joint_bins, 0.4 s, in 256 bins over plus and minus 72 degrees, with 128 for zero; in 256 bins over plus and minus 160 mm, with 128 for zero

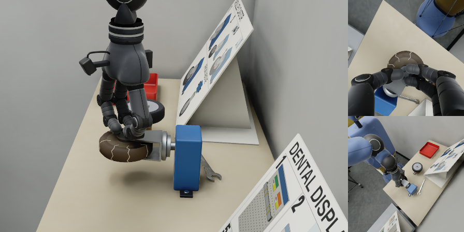R joints 137 34 -115 123 -71 33 57, 600 -124 100, 0 1 -100, -50 86 1, 1, tips 0 -16 158, 15 8 159, -15 7 159. Torso joints 443. Base. Camera 655 -966 494, 4 92 -39, 100 -2 4

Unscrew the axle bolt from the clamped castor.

131 127 124 128 132 129 56 0 128 128 128 128 128 128 128 128 128 128 128 128 128
